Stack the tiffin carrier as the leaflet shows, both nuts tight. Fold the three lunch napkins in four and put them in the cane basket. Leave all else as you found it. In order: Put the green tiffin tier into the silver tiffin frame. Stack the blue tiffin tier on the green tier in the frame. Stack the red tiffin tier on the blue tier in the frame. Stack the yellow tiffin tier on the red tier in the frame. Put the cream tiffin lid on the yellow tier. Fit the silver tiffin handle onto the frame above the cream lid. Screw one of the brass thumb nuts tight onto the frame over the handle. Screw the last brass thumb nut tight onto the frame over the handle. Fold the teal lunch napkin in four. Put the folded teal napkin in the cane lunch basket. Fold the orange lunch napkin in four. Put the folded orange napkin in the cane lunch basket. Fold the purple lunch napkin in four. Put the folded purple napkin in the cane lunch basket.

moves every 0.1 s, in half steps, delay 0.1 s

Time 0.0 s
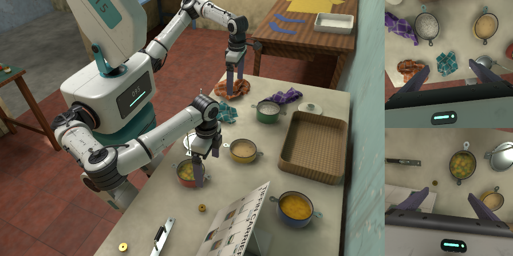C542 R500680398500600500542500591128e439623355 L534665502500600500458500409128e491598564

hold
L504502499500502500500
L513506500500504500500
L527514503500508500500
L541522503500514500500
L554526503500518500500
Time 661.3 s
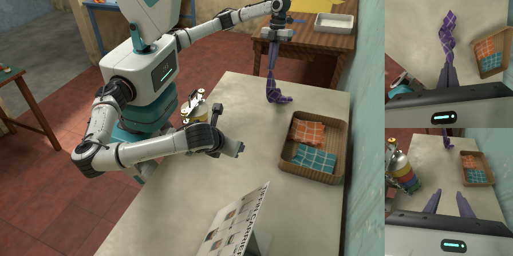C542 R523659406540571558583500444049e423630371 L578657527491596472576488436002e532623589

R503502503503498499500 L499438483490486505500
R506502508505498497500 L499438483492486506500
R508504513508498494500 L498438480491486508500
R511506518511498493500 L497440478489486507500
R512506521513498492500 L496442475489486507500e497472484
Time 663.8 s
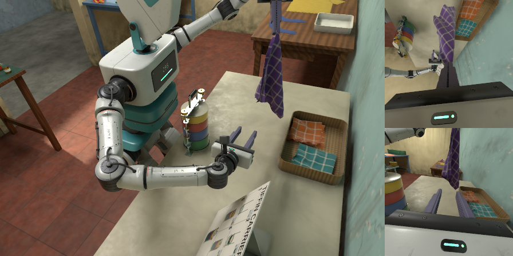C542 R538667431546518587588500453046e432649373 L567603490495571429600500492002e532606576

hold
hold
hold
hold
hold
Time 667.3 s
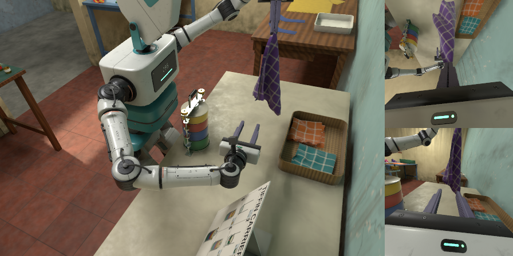C542 R543667442535505593594501465043e444656378 L565603491486571430598499480002e532606574

R513498532509490497493 L493500502502510501500
R513498532511490497500 L492500504502512501500
R513498532511490497500 L492500504500512500500
R513498532509490497500 L494500504500510500500
R513498532509490497497 L492500504500510500500
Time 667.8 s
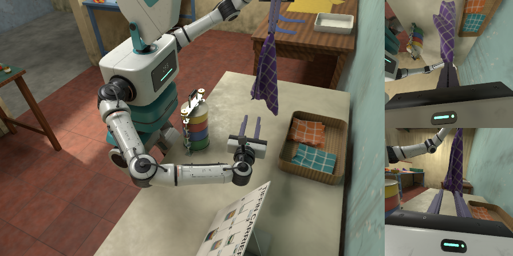C542 R546666450526495596596502474036e454661384 L563603492479571433596500470002e532606571

R511498531509490497500 L492500504500510500500
R510496533510490495500 L493500502500510500500
R511496531509492497500 L493500502500510500500
R510496528509492497497 L493500502500510500500
R508496521507494498500 L495500503500508500500
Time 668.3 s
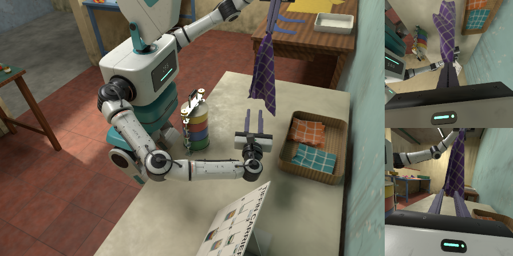C542 R549665459517486598599501483030e464664393 L561603493473571435592499461002e533605568

R506498515504496499500 L497500501500504500500
R502500507 L497500501500502500500
hold
hold
hold
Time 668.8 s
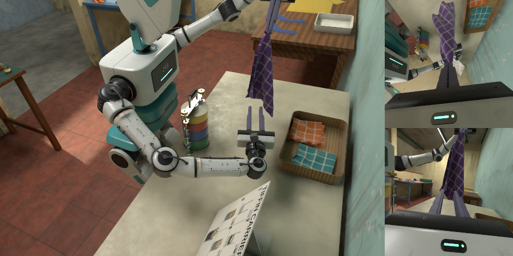C542 R549665461514483597599500486030e466665395 L560603493471571436591499458002e533605567

hold
hold
hold
hold
hold
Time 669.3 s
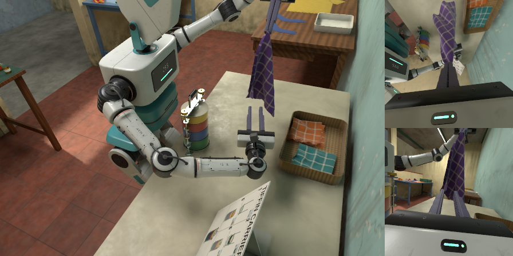C542 R549665461514483597599500486030e466665395 L560603493471571436591499459002e533605567

hold
hold
hold
hold
R501498504500498500500
R503498511
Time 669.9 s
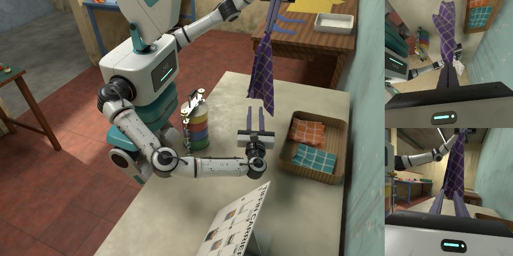C542 R549665462514483598599500486030e466665395 L560603493471571436591499459002e533605567

R502498520500496500500e513492506
R500498525500494500500
R502494526500496500500
R503496528500496500500
R501496528500494500500 L500500500
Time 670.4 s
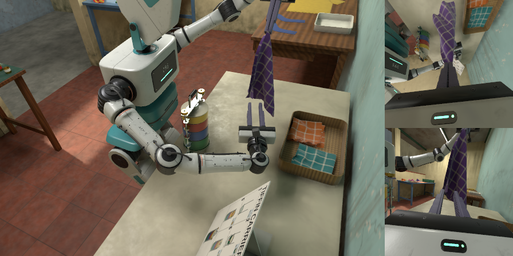C542 R550664468510483598600500490030e469664398 L560603493471571436591499459002e532605567

R501496528500494500497
R501494530500496500500
R501494530500496500500
R501494530500494500500
R501496530500494500500
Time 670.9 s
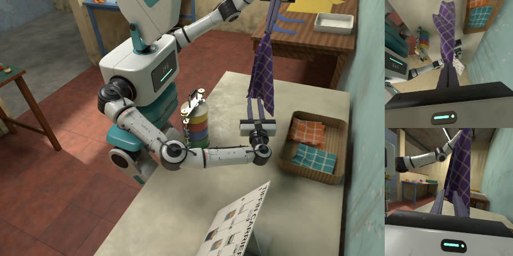C542 R550662477504483598600500496027e473664402 L560603493471571436591499459002e532605567

R501496530500496500500
R501496530500496500500
R501496523500496500500
R501498517
R499498508500498500500
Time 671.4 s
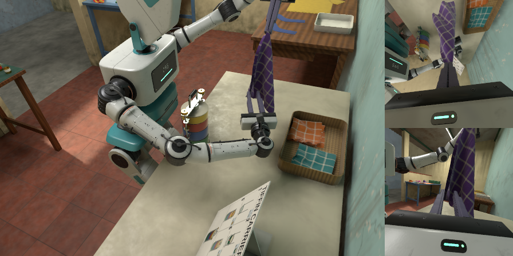C542 R550661484501483598600500499027e476663406 L561603493471571436591499459002e532605567

hold
hold
hold
hold
hold
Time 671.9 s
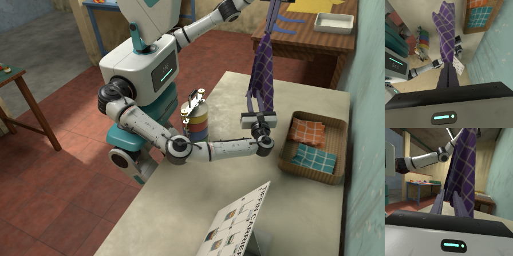C542 R550661484500483598600500500027e476663407 L560603493471571436591499459002e532605567

hold
hold
hold
hold
hold
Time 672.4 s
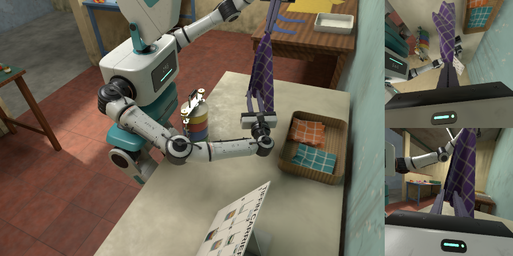C542 R550661484500483598600500500027e476663407 L560603493471571436591499459002e532605567

hold
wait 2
R499500502500500500485
R497500503500500500473
hold
hold
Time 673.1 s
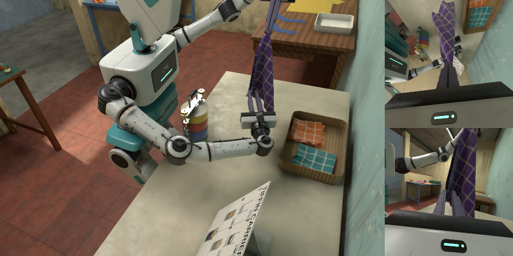C542 R550661484500483598600500500002e476663406 L560603493471571436591499459002e532605567

hold
hold
hold
hold
hold
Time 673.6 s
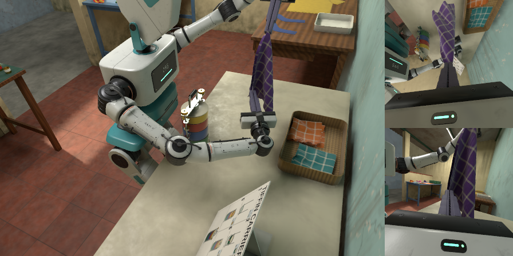C542 R550661484500483598600500500002e476663406 L560603493471571436591499459002e532605567

hold
hold
hold
hold
hold
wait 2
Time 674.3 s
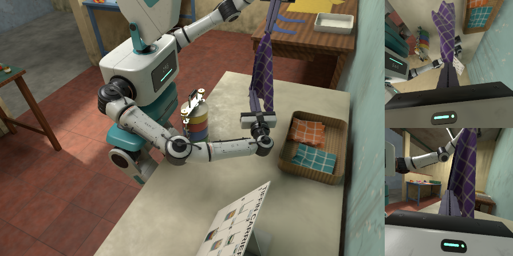C542 R550661484500483598600500500002e476663406 L560603493471571436591499459002e532605567

hold
R501498498498500499500
R499496496496502501500
R498494493493502502500 L500502500
R497490489493502502500 L499502502
R498488487491504501500 L499502502
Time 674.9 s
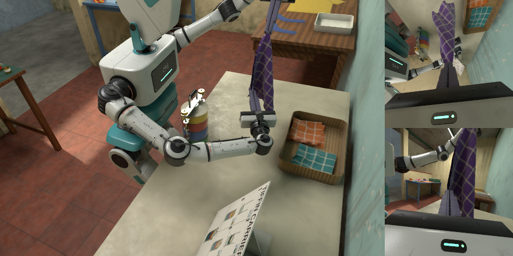C542 R549660483501487599600501499002e475661403 L560603493471571436591499459002e533605567

R497486482487504502500 L499504502502500501500
R496484480484504503500 L499506502
R497482478484504503500 L501506503503500499500
R496480475484504503500 L501506503
R496482473484504505500 L502506501
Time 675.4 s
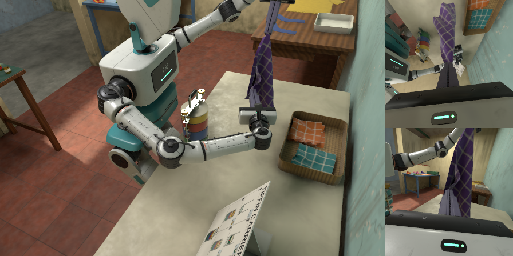C542 R549655477506501600600503494002e471653395 L561605494472572437591500459002e533606568

R496482473484504505500e485456476 L502508501503500499500
R498482474482506503500 L503508503
R498482474482506503500 L503508503503500499500
R496482473482504504500 L504510501
R497482472484504505500 L502512501503502499500
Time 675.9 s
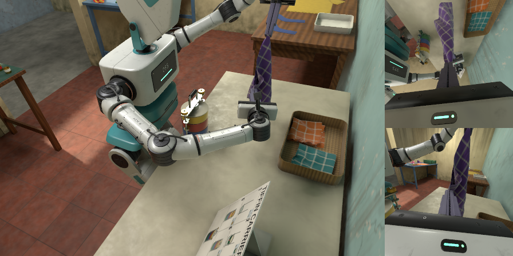C542 R548650470510518598599505489002e467642389 L561607494472573438591500459002e533606568

R499482472484504505500 L504512501503500499500
R499484472482506504500 L504510499503500499500
R499484472482506503500 L506512502503500499500
R499484472482504503500 L506514502504500499500
R499484472484504505500 L508514501505500497500
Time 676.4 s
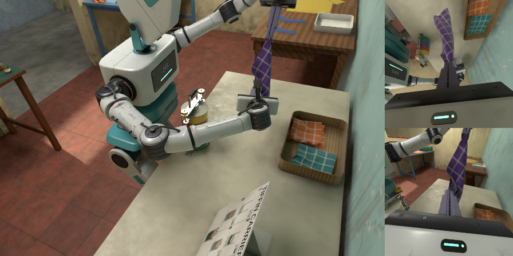C542 R547645461514536592598507482002e464632387 L563611495473576441591500459002e533607568

R501484473484506505500 L509514499
R501486473482506503500 L507514498503500499500
R500486475482504503500 L508514501503500499500
R500486475482504504500 L508516501505500497500
R503486473482506504500 L509516499
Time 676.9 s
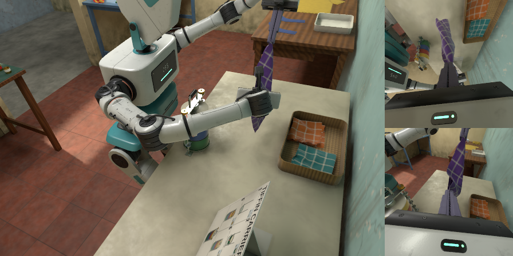C542 R548641453517552584597507476002e463623388 L565615495475578443591500459002e534608567

R503488473484506505500 L509516497503500499500
R503488473484504503500 L511518497503500499500
R502490475482504503500 L513518498505500497500
R502490475482506504500 L513518498505500497500
R504490476482506504500 L511518497505500497500
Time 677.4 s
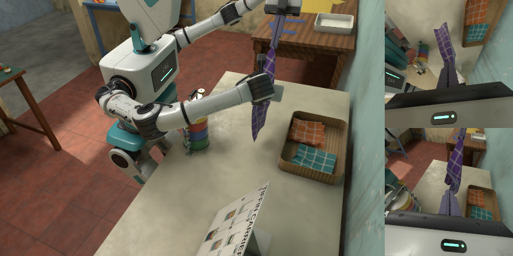C542 R548638447518564575596506471002e463615390 L568619494476580446591500459002e534609565

R506492477482504504500 L513520498e499498496
R506492477484504503500e504470518 L514522496503500499500
R505492478484506503500 L514520496505500497500
R505492478482506503500 L515520494505500497500
R509494480482506504500 L516522495505500497500
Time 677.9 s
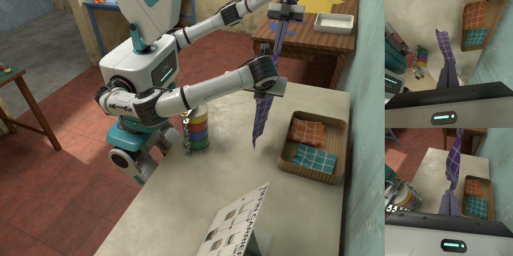C542 R550636440519576562594504466002e465607395 L572625493477583449591500459002e535609563

R509496480482506504500 L518524496505500497500
R508498482482504503500 L517522493505500497500
R508496484484504503500 L517522493
R509498486486504504500 L515520494503500497500
R510500489486504504500 L516518497503500497500
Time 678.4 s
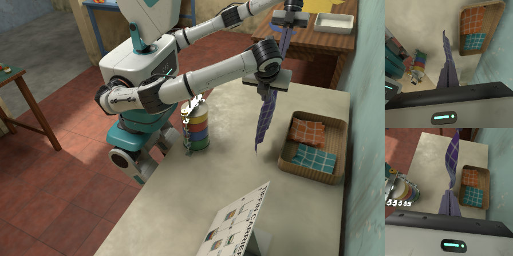C542 R552635436519585549592502461002e468602402 L577631491479585453591499459002e535610558

R508500490489504503500 L514516496503500499500
R507500492491504501500 L510514495503500499500
R504500493494502500500 L506510496503500499500
R503500497496500501500 L504504499
L502502501
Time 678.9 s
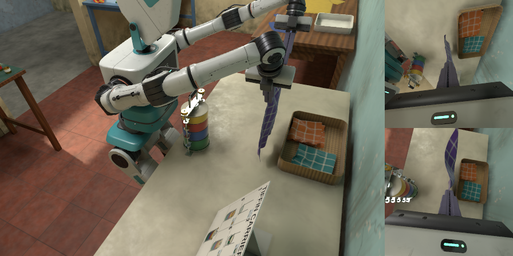C542 R554635434519589541591500459002e471601406 L579634491480587454591499459002e535610555

hold
hold
hold
hold
hold
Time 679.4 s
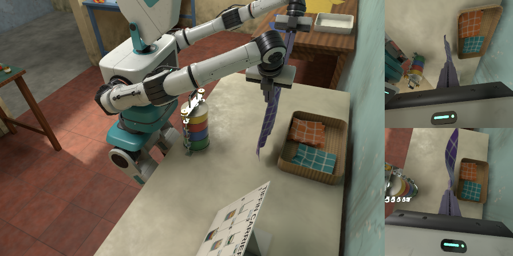C542 R554635434518589541591500459002e471601406 L579635491480587454591499459002e535611555

hold
hold
hold
hold
hold
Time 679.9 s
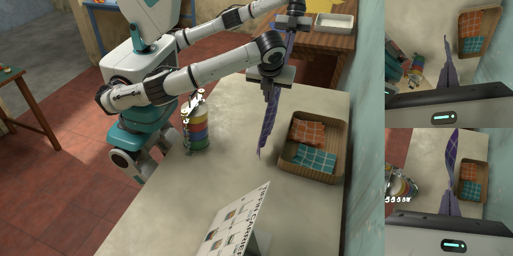C542 R554635434518589541591500459002e471601406 L579635491480587454591499459002e535611555

hold
R503504497 L504504499
R506510496 L508512496
R511520491 L514522496
R516528489 L518530496
R514534490 L516534495
R509536492 L511536497
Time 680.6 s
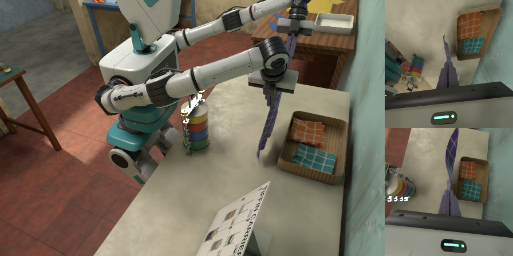C542 R556640432518589542591500460002e473604407 L583640490480587454591500459002e536613552

R496534499 L499534504
R480528508 L486530510
R468520513 L472522514
R461514516 L463516517e504518563
R458514518 L458514520e498516565
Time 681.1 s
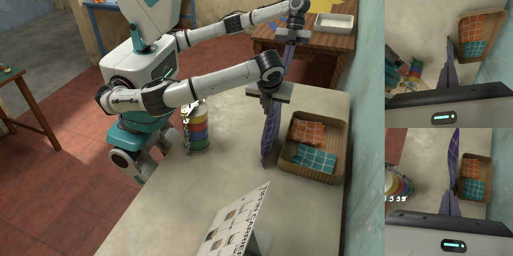C542 R552648433519589541591500459002e466605397 L579648492480587454591499459002e538620566

R458516520 L458516520
R460520518e465496473 L458520518
R463522517 L460522518
R463522517 L460524518
R463524517 L463524517
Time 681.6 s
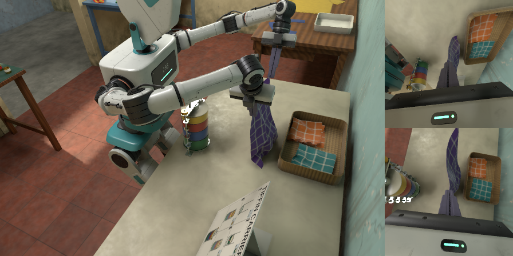C542 R541653438519589541591500459002e456605389 L568654497480587454591499459002e536626581

R463524517 L465526518
R463526515 L465526518
R466530514 L465530516
R468534515 L468534515
R470536513 L470536513
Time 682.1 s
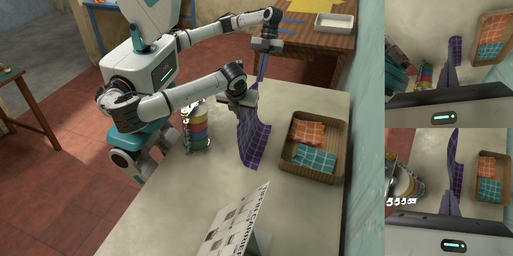C542 R531661443519589541591500459002e449607384 L558661501480587454591499459002e532631592

R473536512 L472536514
R475538513 L473538512
R475538513e486506491 L475540513
R476540509e486506491 L477540511
R480540508e491512491 L480540510
